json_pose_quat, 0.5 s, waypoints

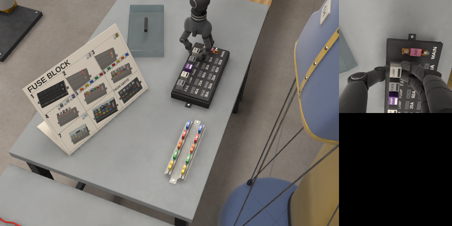R 466 -429 74, -1 0 -100, -97 26 1, 22, tips 0 -23 176, 15 22 178, -15 22 178. Base. Camera 462 737 1251, 6 -58 -81, -99 -10 0
{"arm": {"position": [0.466, -0.429, 0.074], "rotation": [0.003, 0.609, -0.793, -0.001], "gripper": 0.022, "thumb": [0.000, -0.023, 0.176], "index": [0.015, 0.022, 0.178], "middle": [-0.015, 0.022, 0.178]}, "base": [0.000, 0.000, 0.000]}

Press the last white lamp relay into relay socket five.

{"arm": {"position": [0.466, -0.429, 0.060], "rotation": [0.003, 0.610, -0.793, -0.002], "gripper": 0.007, "thumb": [0.000, -0.002, 0.168], "index": [0.015, 0.005, 0.172], "middle": [-0.015, 0.006, 0.172]}}
